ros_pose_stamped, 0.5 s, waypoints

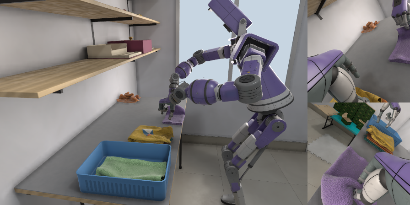R 484 -89 63, 0 4 -100, 2 100 4, 0, tips 15 37 123, 16 58 124, 7 45 63, -10 43 56. L 489 271 144, 16 -13 -98, -76 62 -21, 31, tips 15 -15 124, 15 -79 125, 7 -43 74, -10 -40 66. Base. Camera 320 1302 569, 21 -92 -32, -98 -21 -3
right_pose: {position: {x: 0.4841, y: -0.0887, z: 0.0631}, orientation: {x: -0.012, y: -1.000, z: -0.018, w: 0.002}}
right_gripper: {position: 0.0000}
right_thumb: {thumb_x: 0.0147, thumb_y: 0.0374, thumb_z: 0.1231}
right_index: {index_x: 0.0160, index_y: 0.0576, index_z: 0.1239}
right_middle: {middle_x: 0.0066, middle_y: 0.0450, middle_z: 0.0631}
right_ring: {ring_x: -0.0101, ring_y: 0.0429, ring_z: 0.0557}
left_pose: {position: {x: 0.4886, y: 0.2715, z: 0.1437}, orientation: {x: -0.425, y: 0.899, z: -0.094, w: 0.045}}
left_gripper: {position: 0.0313}
left_thumb: {thumb_x: 0.0148, thumb_y: -0.0147, thumb_z: 0.1244}
left_index: {index_x: 0.0151, index_y: -0.0787, index_z: 0.1251}
left_middle: {middle_x: 0.0066, middle_y: -0.0433, middle_z: 0.0744}
left_ring: {ring_x: -0.0100, ring_y: -0.0404, ring_z: 0.0660}
base: {forward: 0.0000, left: 0.0000, turn_left: 0.000}

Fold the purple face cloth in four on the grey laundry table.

right_pose: {position: {x: 0.4846, y: -0.0675, z: 0.0739}, orientation: {x: -0.016, y: -0.999, z: -0.037, w: -0.002}}
right_thumb: {thumb_x: 0.0172, thumb_y: 0.0567, thumb_z: 0.1152}
right_index: {index_x: 0.0191, index_y: 0.0405, index_z: 0.1167}
right_middle: {middle_x: 0.0065, middle_y: 0.0451, middle_z: 0.0639}
right_ring: {ring_x: -0.0101, ring_y: 0.0427, ring_z: 0.0557}
left_pose: {position: {x: 0.4888, y: 0.2716, z: 0.1434}, orientation: {x: -0.425, y: 0.899, z: -0.094, w: 0.045}}
left_thumb: {thumb_x: 0.0149, thumb_y: -0.0146, thumb_z: 0.1244}
left_index: {index_x: 0.0152, index_y: -0.0784, index_z: 0.1251}
left_ring: {ring_x: -0.0101, ring_y: -0.0408, ring_z: 0.0654}
